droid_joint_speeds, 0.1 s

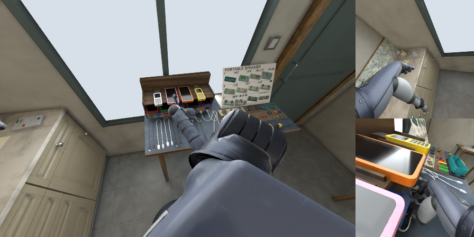R joints 6 15 21 85 -34 -88 117, 405 -585 19, 30 -32 -90, -67 -74 4, 4, tips 20 33 106, 18 59 108, 6 45 63, -10 43 56, -22 42 50. L joints 84 15 -50 88 45 -108 51, 608 60 454, 0 0 -100, -100 0 0, 96, tips 15 12 123, 21 -106 124, 4 -106 125, -13 -107 122, -28 -104 102. Torso joints 843. Base. Head -53 50. Camera 97 -61 691, 39 -51 -76, -79 -61 0

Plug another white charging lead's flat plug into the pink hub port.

[0.02, 0.01, -0.01, -0.05, -0.02, 0.04, 0.03, 1.00, 0.000, 0.000, 0.000, 0.000, 0.000, 0.000, 0.000, 0.000, 0.000, 0.000, 0.000, 0.000, 0.000, 0.000, 0.000, 0.00, -0.01, 0.00, -0.01, 0.00, 0.00, 0.00, 0.00, 0.000, 0.000, 0.000, 0.000, 0.000, 0.000, 0.000, 0.000, 0.000, 0.000, 0.000, 0.000, 0.000, 0.000, 0.000, 0.000, 0.000, 0.000, 0.00, 0.00, 0.00]
